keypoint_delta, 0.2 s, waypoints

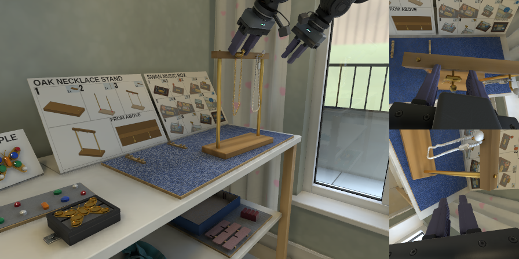R 329 -18 974, -48 77 42, -58 -64 51, 19. L 140 -40 877, -40 75 53, 80 1 60, 46. Base. Camera 1108, 0 24 97, 100 0 0

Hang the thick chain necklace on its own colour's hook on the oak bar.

L501499499
